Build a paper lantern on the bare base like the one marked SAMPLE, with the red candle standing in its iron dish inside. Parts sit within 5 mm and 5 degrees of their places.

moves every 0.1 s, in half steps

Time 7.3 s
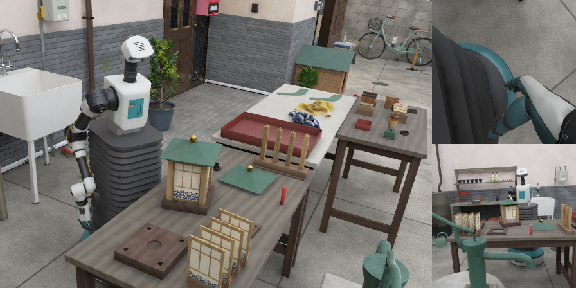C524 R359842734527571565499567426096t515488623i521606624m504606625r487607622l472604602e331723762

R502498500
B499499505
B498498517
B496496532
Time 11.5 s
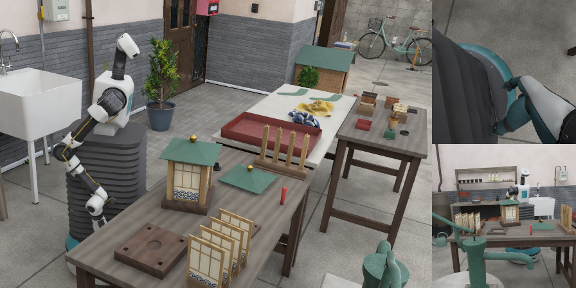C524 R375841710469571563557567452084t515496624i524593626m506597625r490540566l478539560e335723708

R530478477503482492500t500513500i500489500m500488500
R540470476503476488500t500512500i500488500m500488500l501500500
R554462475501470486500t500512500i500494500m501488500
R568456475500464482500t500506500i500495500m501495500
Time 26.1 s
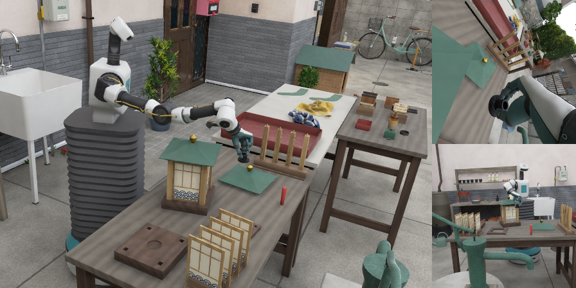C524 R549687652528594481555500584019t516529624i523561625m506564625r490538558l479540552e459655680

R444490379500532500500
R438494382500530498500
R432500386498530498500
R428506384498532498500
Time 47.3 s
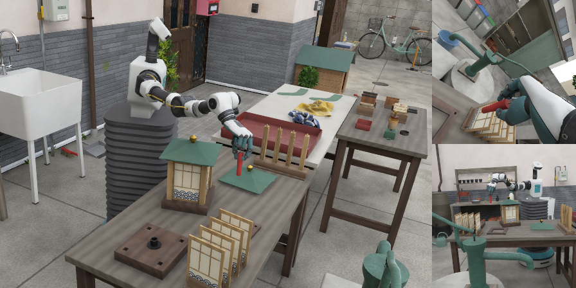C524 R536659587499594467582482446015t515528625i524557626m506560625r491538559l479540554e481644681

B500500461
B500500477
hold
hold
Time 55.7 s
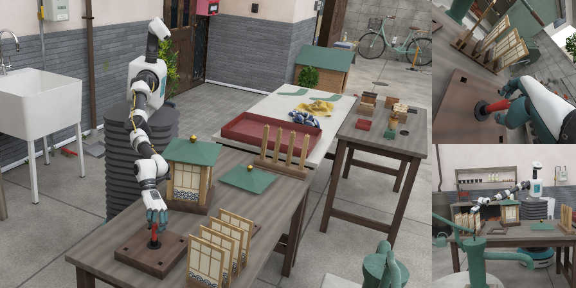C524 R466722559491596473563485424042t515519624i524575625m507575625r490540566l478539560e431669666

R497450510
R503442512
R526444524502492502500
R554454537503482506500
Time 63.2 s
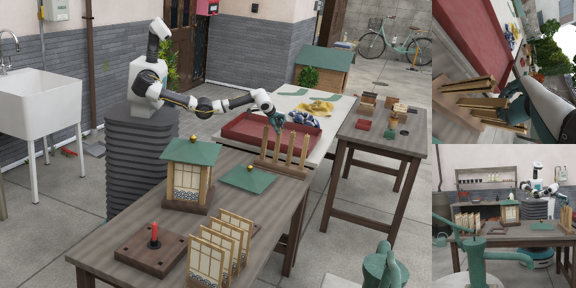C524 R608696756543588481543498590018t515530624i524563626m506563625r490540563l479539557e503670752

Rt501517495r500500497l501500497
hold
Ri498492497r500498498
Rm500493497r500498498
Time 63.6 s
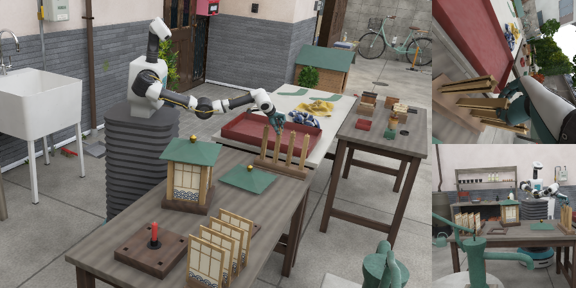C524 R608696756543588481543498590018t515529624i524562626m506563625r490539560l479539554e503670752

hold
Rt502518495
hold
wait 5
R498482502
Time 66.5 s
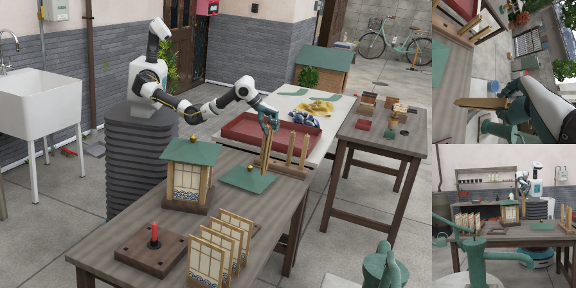C524 R575659656520589458591499542018t515530624i523563625m506563625r490538559l479539554e494661704

R436478382500522498500
R430480384500522498500
R427484389498522498500
R421486391498522498500
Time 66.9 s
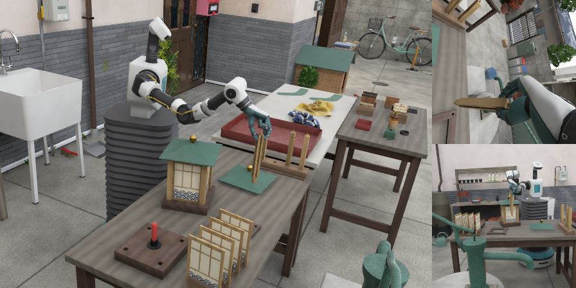C524 R561657631514588456596498528018t515530624i523563625m506563625r490538559l479539554e486657692

R415492396498522500500
R409498396498524500500
R408504399498526500500
R404510403500528500500
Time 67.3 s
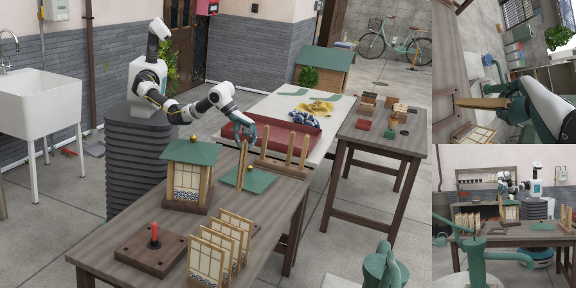C524 R543657609506588453599498510018t515530624i523563625m506563625r490538559l479539554e477655682

R402516407500528500500
R401524411500530502500
R399530416500530502500
R398536422500532502500
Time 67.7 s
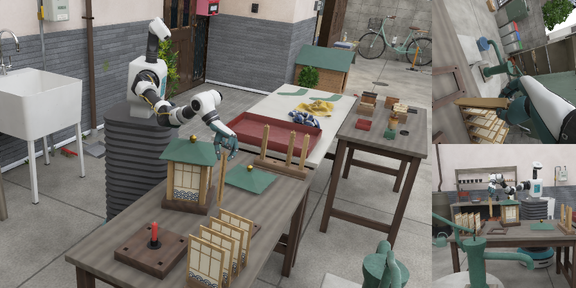C524 R522663590496589454599499489018t515530624i523563625m506563625r490538559l479539554e466655674

R396540424500532500500
R399544430500532500500
R401544435498532500500
R410544447498528500500
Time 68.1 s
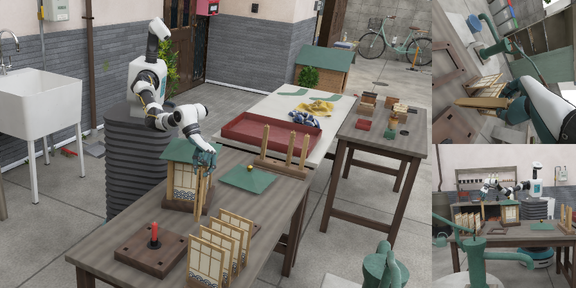C524 R502673575485589456594499467018t515530624i523563625m506563625r490538559l479539554e453658669

R421544456498524500500
R441542470498518500500
R458542480498514498500
R477538492
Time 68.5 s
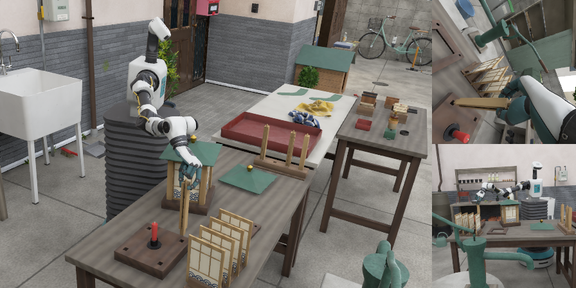C524 R491683568481589458590498456018t515530624i523563625m506563625r490538559l479539554e444661666

R490528501498502500500
R497514506
hold
hold
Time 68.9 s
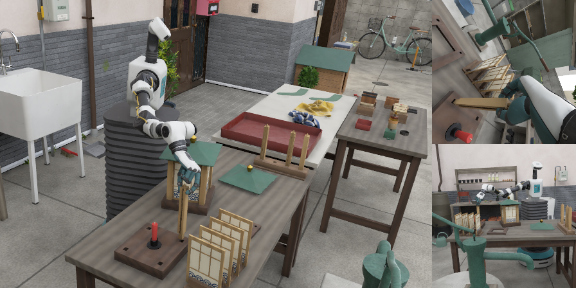C524 R491686568480588457590499456018t515530624i523563625m506563625r490538559l479539554e442662666

hold
hold
R497496508
R497496510
hold
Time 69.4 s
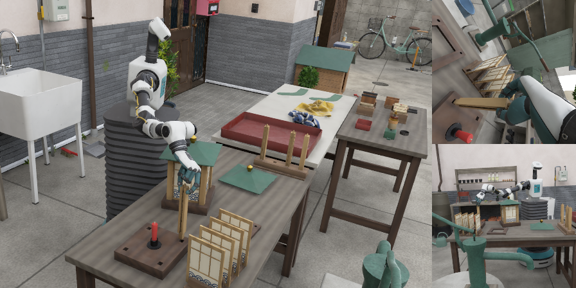C524 R491686568480588457590499456018t515530624i523563625m506563625r490538559l479539554e441663666

hold
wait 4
R496498504
R498502504500498500500
R500506504
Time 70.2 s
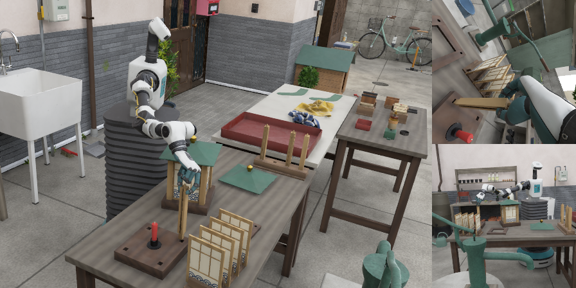C524 R491687568480588457590499456018t515530624i523563625m506563625r490538559l479539554e441663666

R500506504500498500500
R498506504
R499506506
R497508506
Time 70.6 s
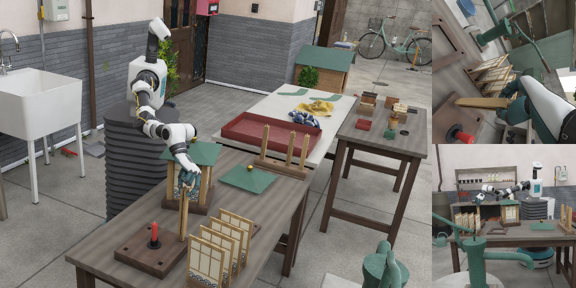C524 R491689568481588457590499457018t515530624i523563625m506563625r490538559l479539554e442663666

R497508506
R497506506
R497506506
R494506505500500498500
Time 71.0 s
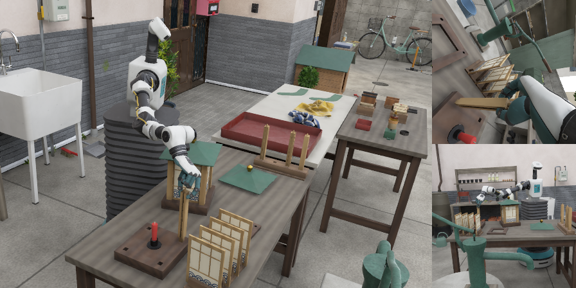C524 R491691568481588457590499457018t515530624i523563625m506563625r490538559l479539554e441664666

R494506505
R494506505
R494506505
R494506505
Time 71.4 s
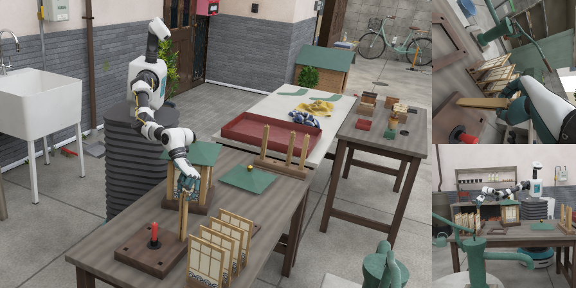C524 R491694568481588457590498457018t515530624i523563625m506563625r490538559l479539554e440665666

R496506504
R497506506
R497508506
R497506506
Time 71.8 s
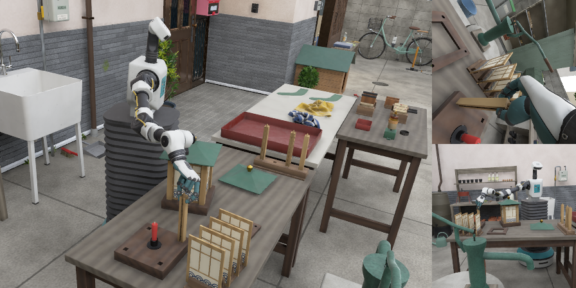C524 R491696568481588457590498457018t515530624i523563625m506563625r490538559l479539554e439666667

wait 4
Rt502517495
Rt501508498i499496499m500497499
Rt500499500i500501500m500501500
Rt500498500i500502500m500502500
Rt500496500i500504500m500504500
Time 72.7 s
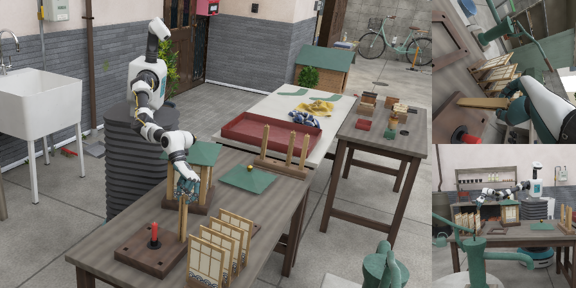C524 R491696568481588457590498457022t515528625i523564625m506564625r490538559l479539554e439666667

Rt500492500i500509500m500508500r500500502l500500502
Rt500493500i500507500l500500503
Rt500496500r500501504
Rr500501503l500500503
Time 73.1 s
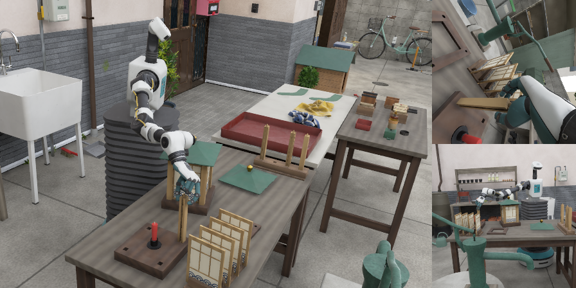C524 R491697568481588457590498457036t515521624i523572625m506572625r491538562l479539556e439666667

hold
Rt500501500l500500502
Rr500501501
Rl500500501
Rr500501501
Rr499501501
hold
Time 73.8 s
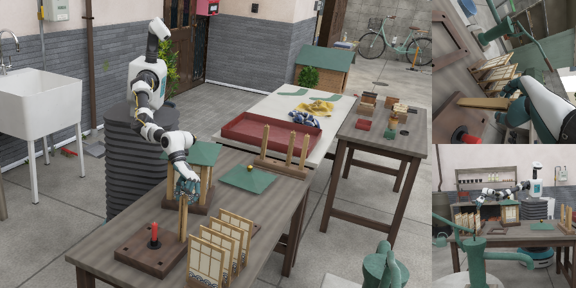C524 R491697568481588457590498457036t515521624i523572625m506572625r490540565l479539559e439666667

R496492504t500495500i500505500m500505500
R496480504
R497466506
R497450506
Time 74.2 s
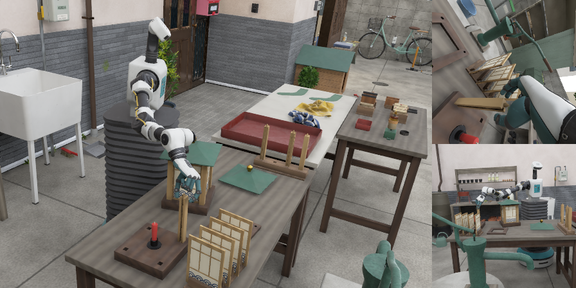C524 R491693568481588457590498457045t515517624i523577625m506577625r490540566l479539559e440665666

R499440510502498500500
R510434521504494502500
R526438538508490503500
R546444558511484505500
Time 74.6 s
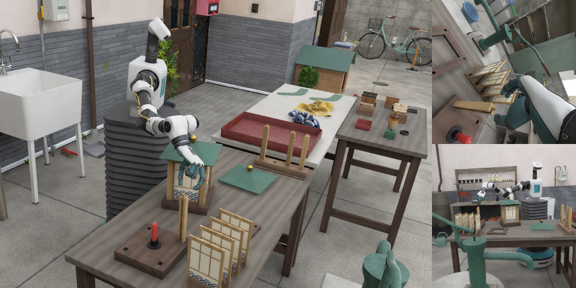C524 R495681572482590460592501462046t515517624i523577625m506577625r490540566l479539559e445661666

R564450576515476507500
R573454591517470508500
R578454599517468508500
R579456605515468509500
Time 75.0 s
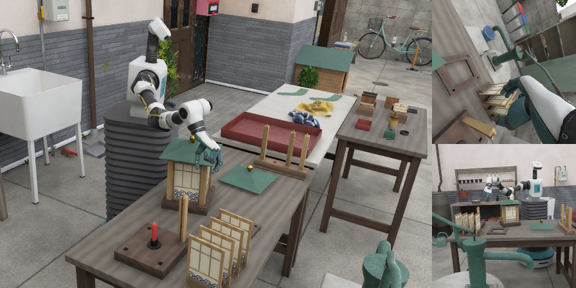C524 R508673588484593466597509479046t515517624i523577625m506577625r490540566l479539559e456658670

R581458607515468509500
R579464607513468507500
R579470609513470507500
R579478611511470507500
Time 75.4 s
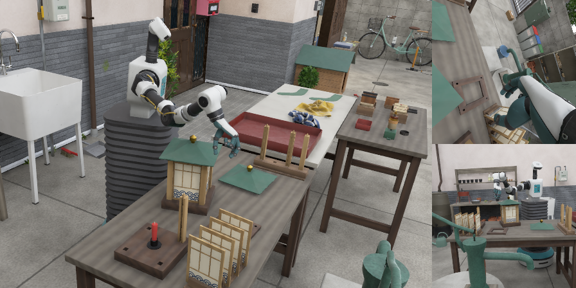C524 R527666612486595472599516505046t515517624i523577625m506577625r490540566l479539559e470655677

R579482613509472507500
R577486613507474505500
R576490615507476505500
R572496616507476505500
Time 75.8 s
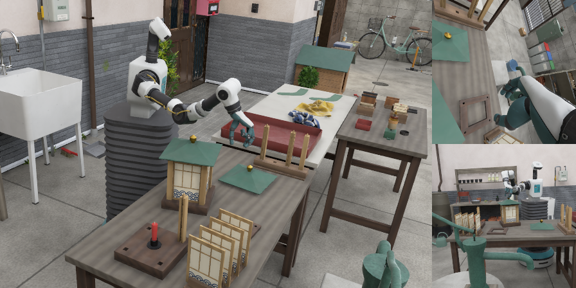C524 R543664635487595473595520524046t515517624i523577625m506577625r490540566l479539559e482655686

R572498617506476503500
R568502620504476502500
R564502622502478502500
R561504625502478502500
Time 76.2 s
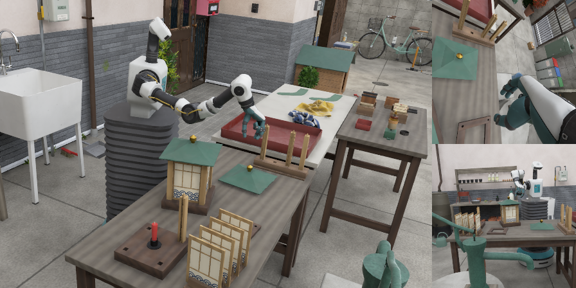C524 R558665659489596474589521540046t515517624i523577625m506577625r490540566l479539559e491658698

R557502625502478500500
R551504628502476498500
R549506628502476496500
R545508630504478496500
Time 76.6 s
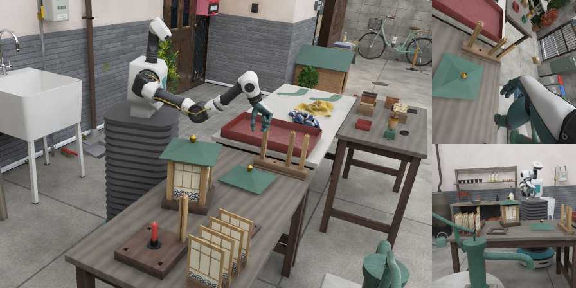C524 R569667685495596473582519555046t515517624i523577625m506577625r490540566l479539559e499661712

R543508630503478494500
R541508631505476493500
R539508631507476493500
R537510629507476493500
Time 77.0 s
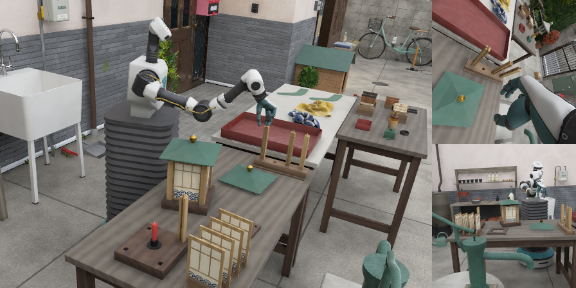C524 R578669712504597477572513568046t515517624i523577625m506577625r490540566l479539559e503664727

R537512629507474493500
R535512631509474493500
R533512629509474493500
R531514628509474493500
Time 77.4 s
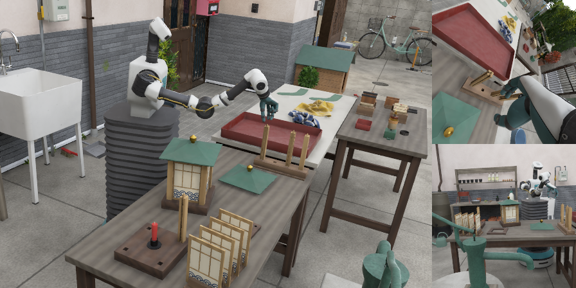C524 R586672739512598484559506581046t515517624i523577625m506577625r490540566l479539559e504665741

R528518620509476493500
R521520608508480495500
R515524593508482495500
R511528569506486495500
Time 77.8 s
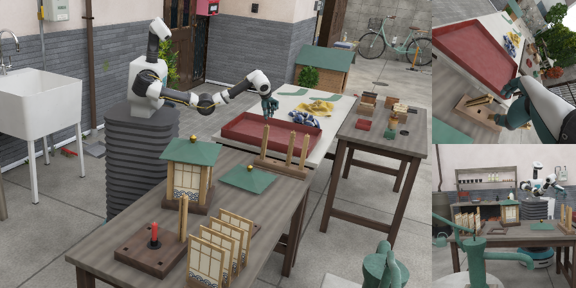C524 R590677760517598492547499588046t515517624i523577625m506577625r490540566l479539559e504664751

R507534550504490498500
R501532526
R499524510
R498514502
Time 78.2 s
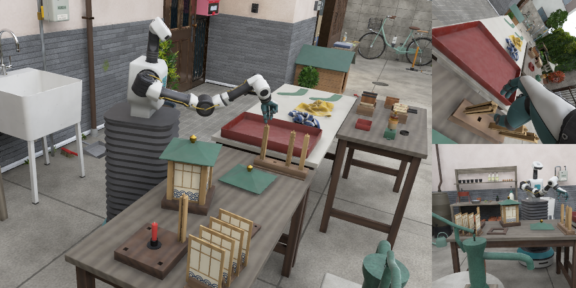C524 R591684764517598493544498590046t515517624i523577625m506577625r490540566l479539559e503666754

hold
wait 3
R498496500
R498496498
hold
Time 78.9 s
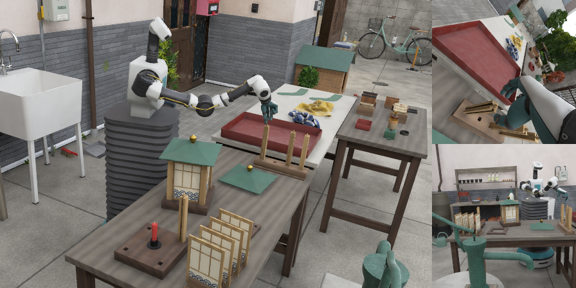C524 R591684764517598493544498590046t515517624i523577625m506577625r490540566l479539559e503667754

hold
hold
R498516502t500507500i500495500m500495500
R498536502
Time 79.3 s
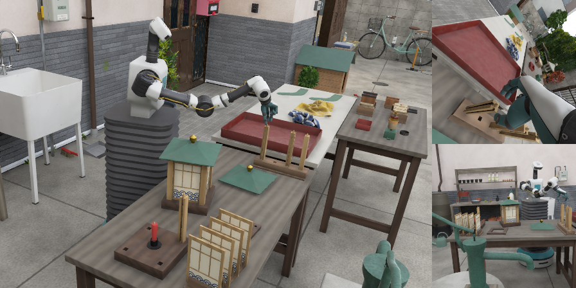C524 R591685764517598493544498590044t515518625i523576625m506576625r490540566l479539559e503667754

R498548502i500495500m500495500
R498544502t500505500i500495500m500495500
R498534502500498498500t500504500i500495500m500495500
R498522502t500504500i500495500m500495500
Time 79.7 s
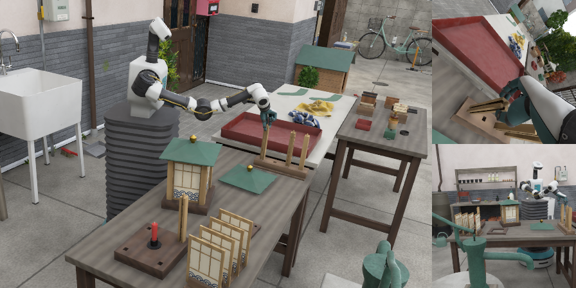C524 R591695764518598494543498590028t515526625i523568625m506568625r490540566l479539559e501672754

R498508502t500504500i500495500m500495500
Rt500505500i500495500m500495500
Rt500505500i500495500m500495500
Rt500501500i500499500m500499500
